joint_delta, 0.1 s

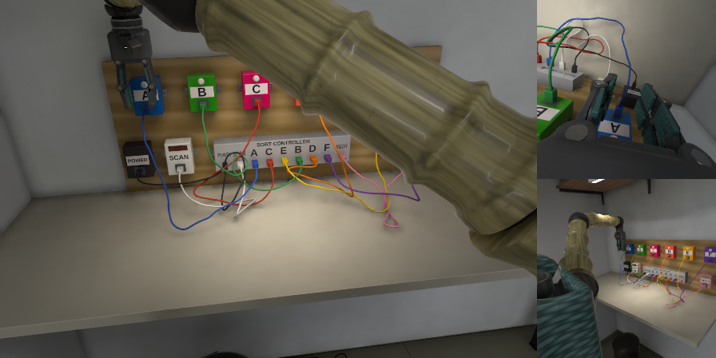R joints 122 17 -68 54 47 -83 17, 739 -833 306, 2 -5 -100, 98 19 1, 42. Torso joints 609. Base. Camera 386 39 527, 6 -89 -44, -100 -6 -3

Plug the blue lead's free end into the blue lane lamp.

R515435495597510518480500 T501 B500500500
